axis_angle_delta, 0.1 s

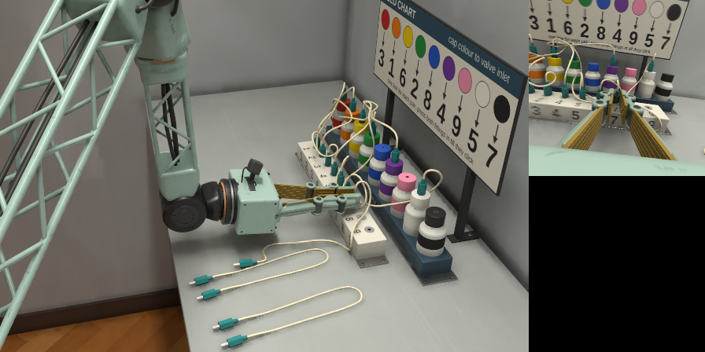R 542 -680 919, 0 -99 -13, -100 0 0, 14. Base. Camera -421 -276 1630, 82 -20 -54, -24 -97 -1

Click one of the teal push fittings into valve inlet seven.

position: -0.1 0.0 0.2; rotation: 0.99 0.12 -0.06 0.7; gripper: 0.0
base: 0.0 0.0 0.0
